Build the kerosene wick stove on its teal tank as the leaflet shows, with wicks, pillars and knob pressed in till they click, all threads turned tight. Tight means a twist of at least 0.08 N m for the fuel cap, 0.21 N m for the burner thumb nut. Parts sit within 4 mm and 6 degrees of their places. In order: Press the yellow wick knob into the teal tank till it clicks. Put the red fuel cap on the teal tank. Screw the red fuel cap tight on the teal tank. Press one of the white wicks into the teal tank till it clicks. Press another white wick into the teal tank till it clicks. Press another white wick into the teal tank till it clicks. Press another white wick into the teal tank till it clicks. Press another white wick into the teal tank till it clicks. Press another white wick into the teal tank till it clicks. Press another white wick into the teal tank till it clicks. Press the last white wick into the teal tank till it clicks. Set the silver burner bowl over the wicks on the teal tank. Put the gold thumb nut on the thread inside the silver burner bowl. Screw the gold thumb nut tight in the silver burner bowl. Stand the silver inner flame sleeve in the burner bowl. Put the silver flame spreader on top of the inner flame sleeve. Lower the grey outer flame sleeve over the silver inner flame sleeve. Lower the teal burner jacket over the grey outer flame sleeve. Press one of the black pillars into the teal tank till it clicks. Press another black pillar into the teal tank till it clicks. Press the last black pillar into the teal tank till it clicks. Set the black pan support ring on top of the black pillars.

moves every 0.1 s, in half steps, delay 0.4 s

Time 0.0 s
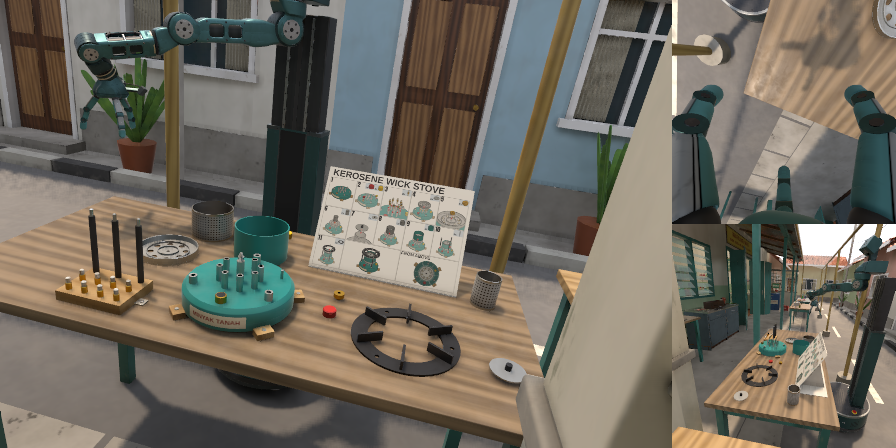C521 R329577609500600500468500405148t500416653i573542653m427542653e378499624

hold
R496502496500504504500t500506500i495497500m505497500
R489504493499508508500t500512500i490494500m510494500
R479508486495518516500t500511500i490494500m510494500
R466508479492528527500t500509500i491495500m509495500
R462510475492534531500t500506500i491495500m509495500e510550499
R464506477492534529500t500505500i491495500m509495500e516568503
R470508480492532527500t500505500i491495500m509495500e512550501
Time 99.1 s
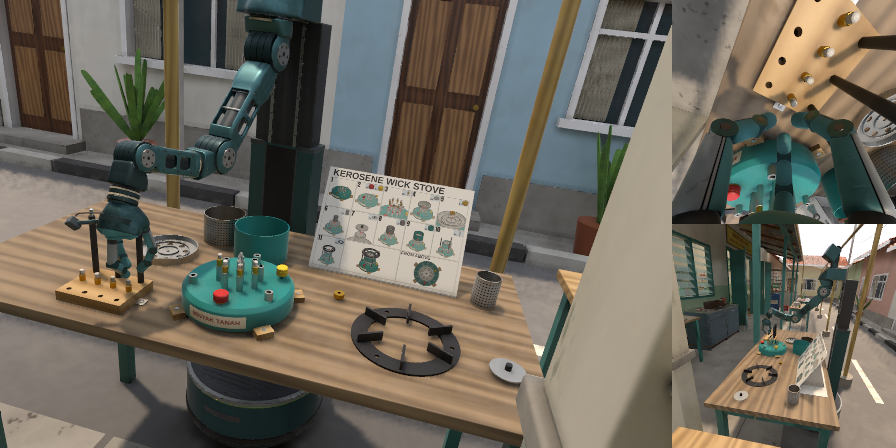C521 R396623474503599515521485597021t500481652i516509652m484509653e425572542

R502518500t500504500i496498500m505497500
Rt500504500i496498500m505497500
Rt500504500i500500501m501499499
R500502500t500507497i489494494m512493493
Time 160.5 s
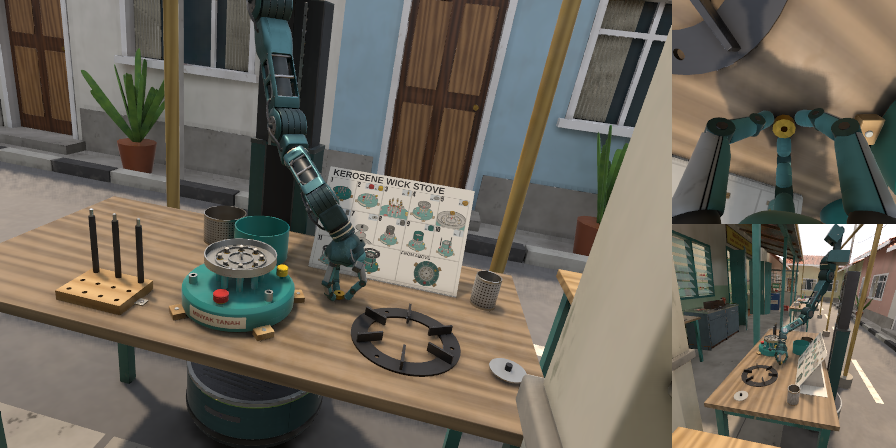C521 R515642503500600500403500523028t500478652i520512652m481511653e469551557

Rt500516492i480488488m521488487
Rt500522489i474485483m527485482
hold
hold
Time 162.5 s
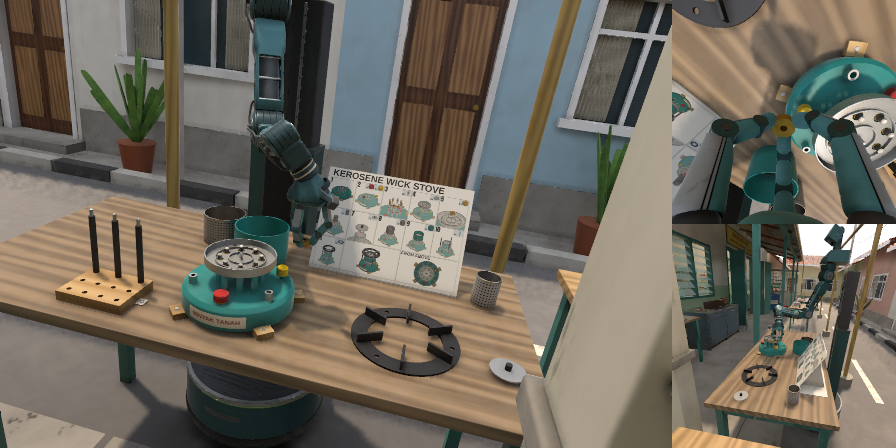C521 R487604496500600500401500485020t500481652i516509651m485509652e456554558

R420504479500496500500i477485485m524484483
R447526486i477485485m524484483
R473534492500498502500i477485485m524484483
R492530499500498502500i477485485m524484483
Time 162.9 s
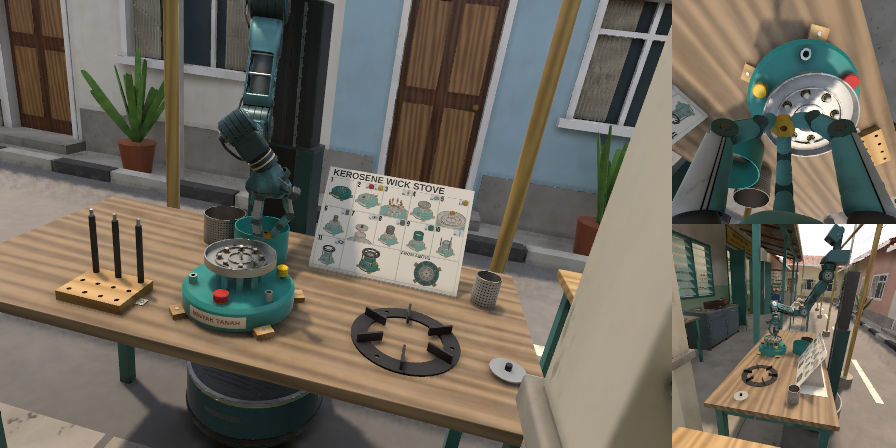C521 R464599489500600499403500477020t500481652i516509651m485509652e449551552

R500518500i477485485m524484483
Ri477485485m524484483
Ri478485485m524484483
Ri478485485m524484483
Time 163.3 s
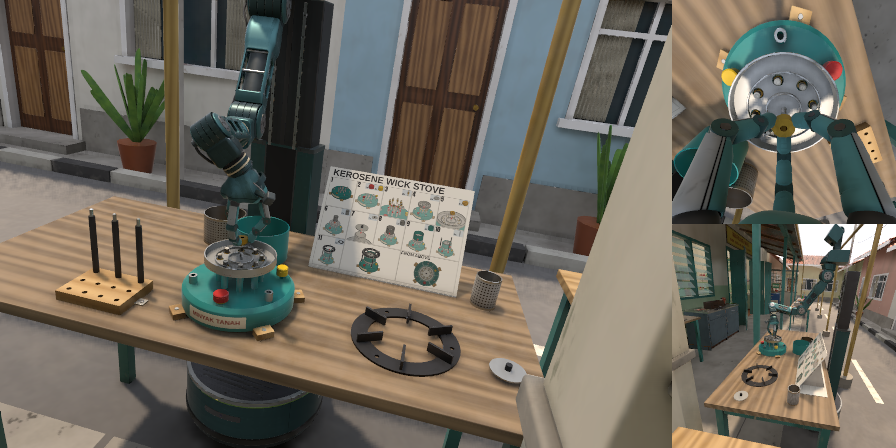C521 R455604487500600500403500475020t500481652i516509651m485509652e444549548

Ri478485485m524484483
Ri478485485m524484483
Ri478485486m524484483
Ri478485486m524484483
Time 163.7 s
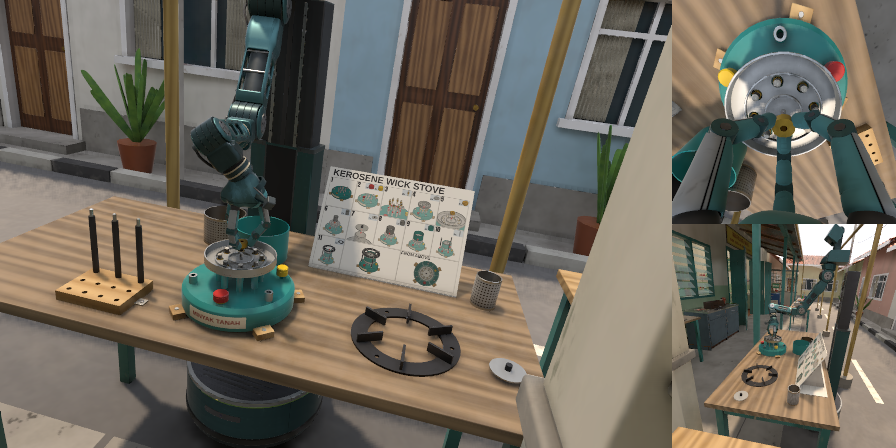C521 R455605487500600499403500474020t500481652i516509651m485509652e444549548

Ri478485485m524483483
Ri478484485m524483483
R500502500i478484486m523483483
R500506500i478484486m523483483
R500512500500500498500i478484486m523483483
R500516500i478484485m523483483
R500518500i478484485m523483483
R500518500i478484485m523483483
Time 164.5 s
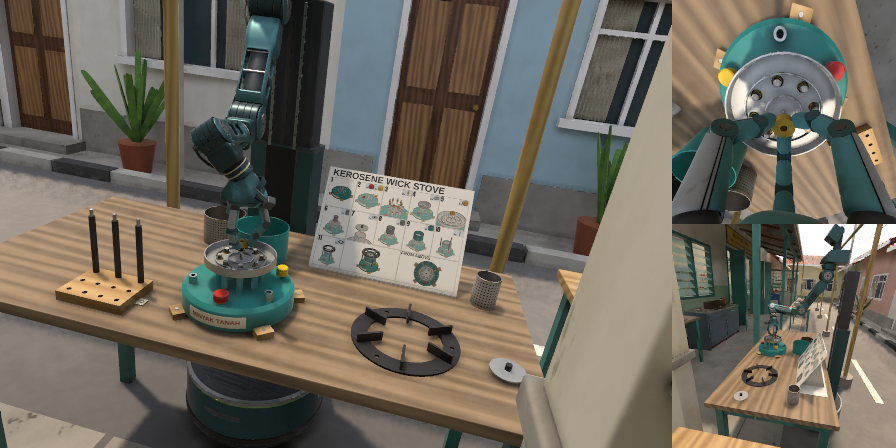C521 R455605487500600500403500474020t500481652i516509651m485509652e444549548

R500514500i478484485m523483483
R500514502i478484486m523483484
Ri478484486m522483485
Ri478484486m522483485
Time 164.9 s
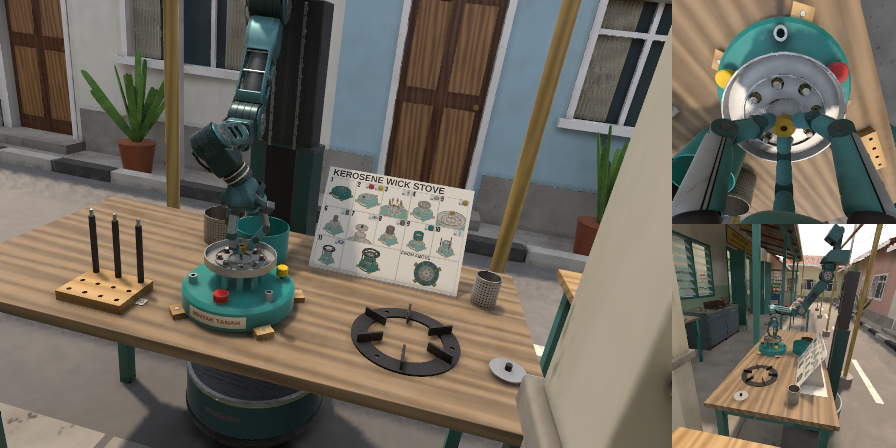C521 R455609487501600500403500475020t500481652i516509651m485509652e444549548

Ri478484486m522483485
R500510502i478484486m522483485
R500500502i478484486m522483485
R500488500i478483486m522483485
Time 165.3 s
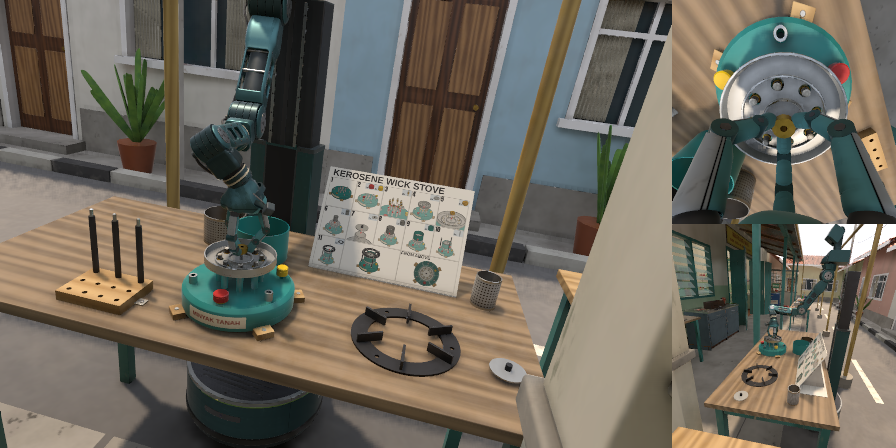C521 R455609487501600499403500474020t500481652i516509651m485508651e444549548

R500476500i478483485m522483484
R500470500i479483485m522483483
R500480502i479483485m522483484
Ri479483485m522482484
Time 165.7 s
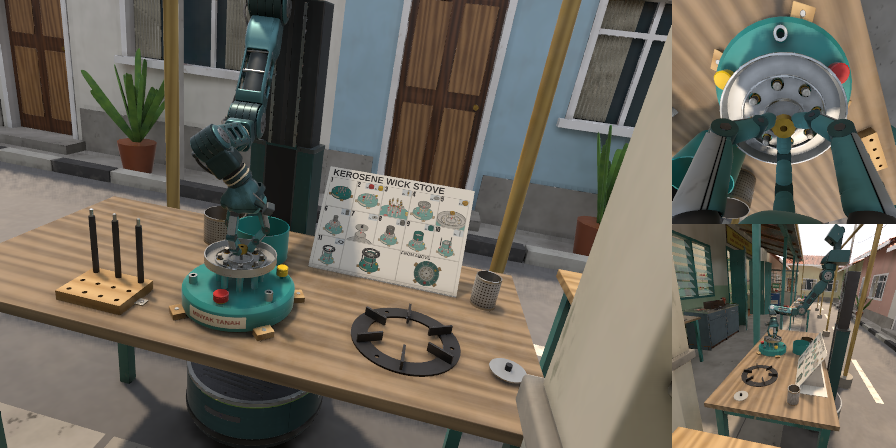C521 R455609487501600499403500474020t500481652i516509651m485509652e444549548

R500502500i479483485m522482484
R500506498i479483485m522482484
Ri479483485m522482484
Ri479483485m522482484
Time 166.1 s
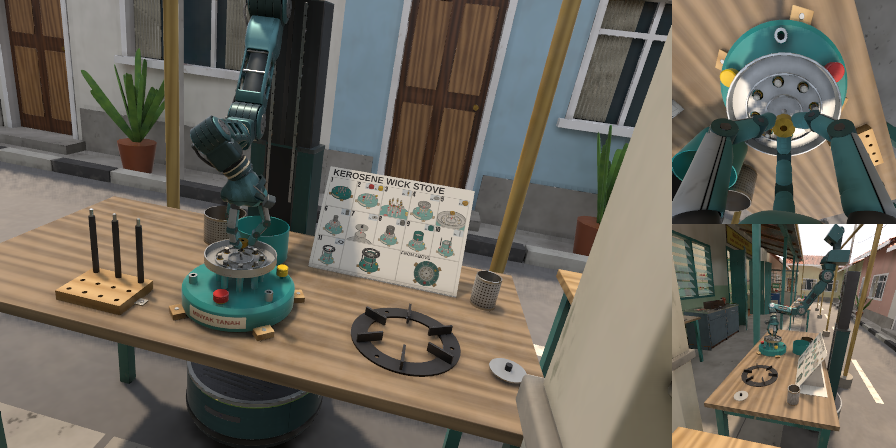C521 R455605487501600499403500474020t500481652i516509652m485509652e444549548

Rt500522488i479483485m522482484
Ri479483485m522482484
Ri479483485m522482484
Ri479483485m522482484
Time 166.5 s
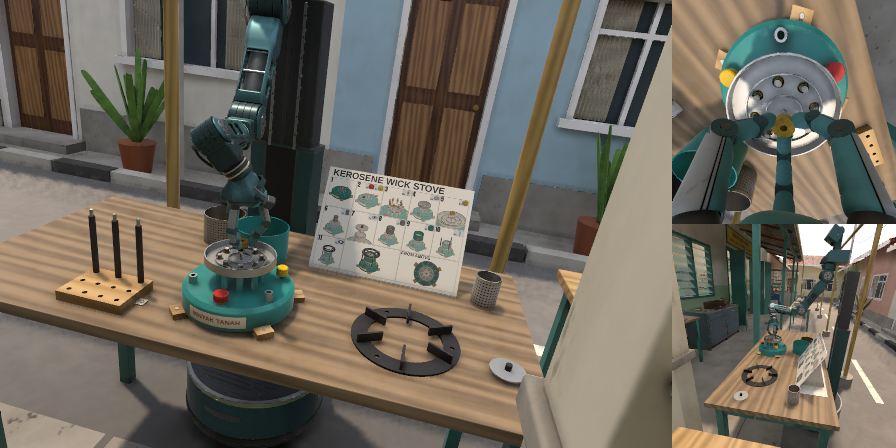C521 R455605487501600499403500475020t500481652i516509652m485509652e444549548

Ri479483485m522482484
Ri479483485m522482484
Ri479483485m521482484
Ri479483485m521482484
R498502500i479483485m521482484
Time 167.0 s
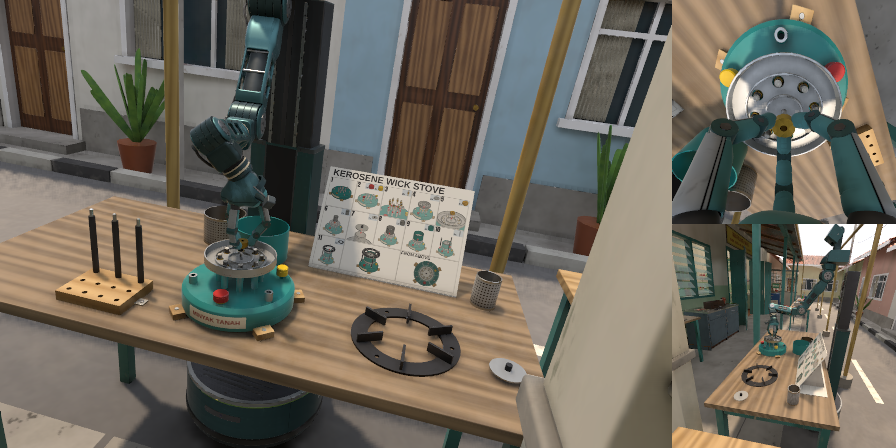C521 R455605487501600499403500474020t500481652i516509652m485509652e444549548

R498508502498500498500i479483485m521482484
R498512502494500497500i479483485m521482484
R498518502i479483485m521482484
R498520500i479483485m521482484
R500520500i479483485m521482484
R502516500i480483486m521482485
Ri480483486m521482485
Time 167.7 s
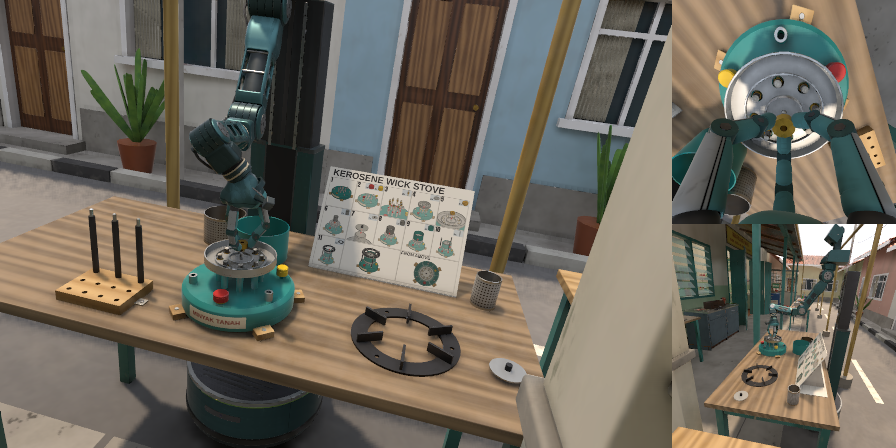C521 R455607487502600498403501474020t500481652i516509652m485509652e443550550

R500502500i480483486m521482485
Ri480482486m521482485
Ri480482485m521482484
R500500498500504500500i480482486m521482485
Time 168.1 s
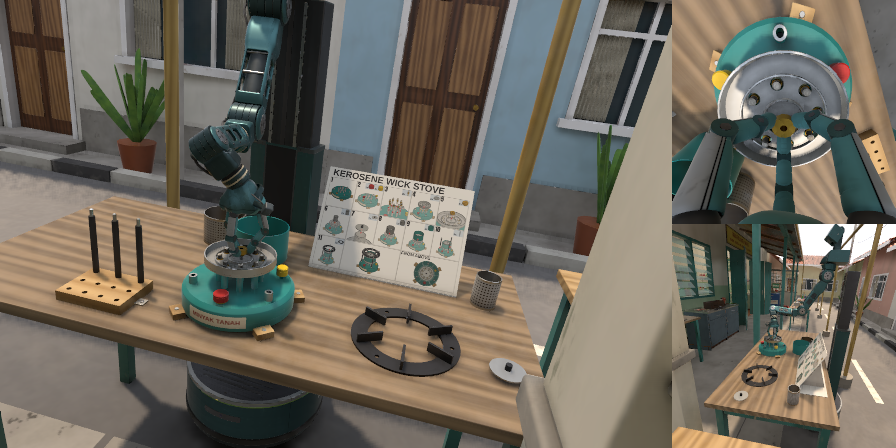C521 R454611487502600497403501475020t500481652i516509652m485509652e443550550

R500502498500528500500i480482486m521482485
R500504500500558500500i480482486m521482485
R500502500502582500500i480482486m521482485
R502500498502596500500i480482486m521482485
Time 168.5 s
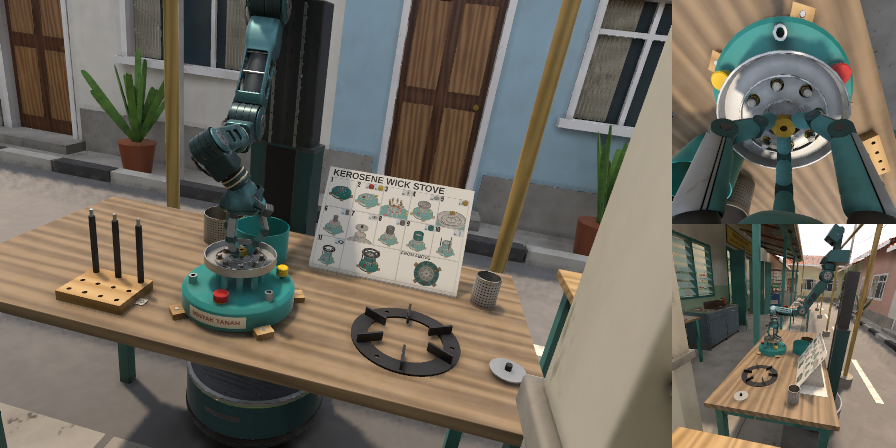C521 R454611487502600497403501474020t500481652i516509652m485509652e443550550

R502500498502604500500i480482486m521482485
R502500498500606500500i480482486m521482485
R500500498502606500500i480482486m521482485
R500500498502602500500t500517491i484487490m517487489
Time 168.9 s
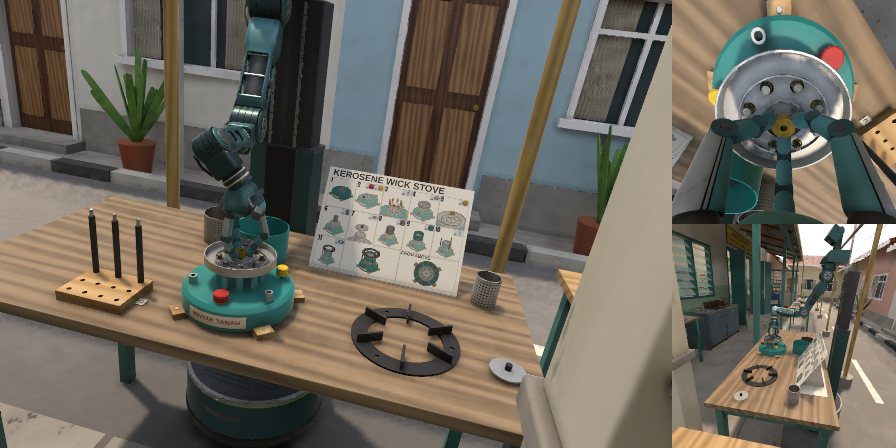C521 R454611487501600497400501509020t500481652i516509652m485509652e444553556

R500500498502592500500t500506497i495495497m506495497
R500498498500570498500t500499500i501500500m499500500
R500492498500514498500t500499500
R500486500500454500500t500498500i501501500m499500500
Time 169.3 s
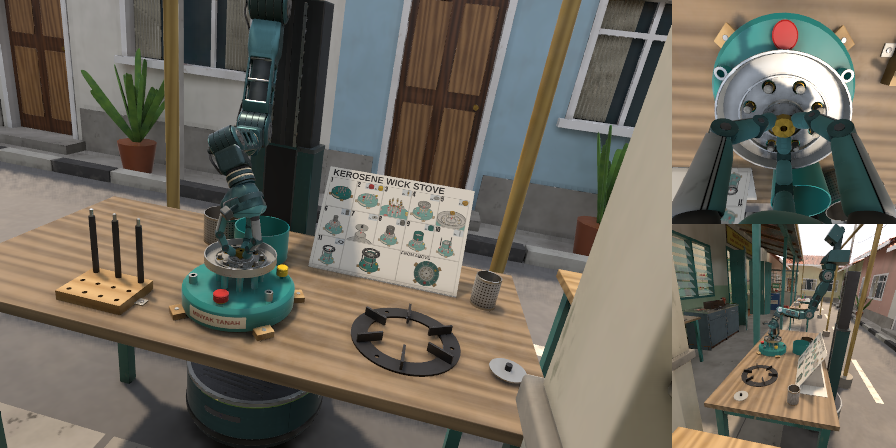C521 R455612487500600499432500573020t500481652i516509652m485509652e446557566

R500484500500408502500t500498500i501501500m499501500
R500490500500388500500t500495500i504503500m494503500
R500500500502380498500t500495500
R500508500502378498500t500503500i498499500m503498499
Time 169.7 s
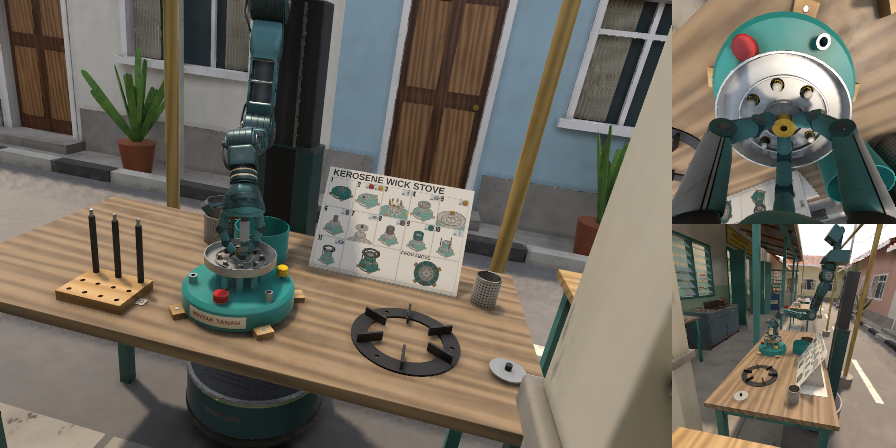C521 R455611487501600500470500595024t500479652i518510652m483510653e448558570

R500514498500378500500t500504500m505497499
R500514498500380500500t500504500m505497500
R500508500500394500500i496498500m503498500
R500502500500418498500t500506497i492495496m508495496
